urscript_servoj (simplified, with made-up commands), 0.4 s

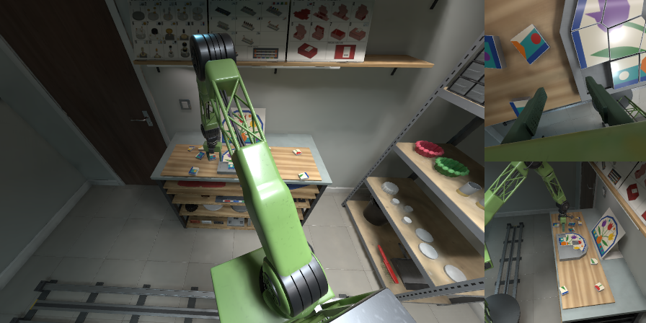R joints -5 49 107 -1 24 32, 835 68 966, 0 0 -100, -45 -89 0, 71. Torso joints 816. Base. Camera 17 167 1740, 67 -24 -70, -34 -94 0
servoj([-0.0888, 0.8590, 1.8741, -0.0100, 0.4107, 0.5609])
rq_move(80)
set_torso([0.816])
set_base([0.000, 0.000, 0.0000])

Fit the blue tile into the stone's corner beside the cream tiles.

servoj([-0.2240, 0.8791, 1.8212, -0.0065, 0.4417, 0.7360])
set_base([0.000, 0.000, 0.0003])
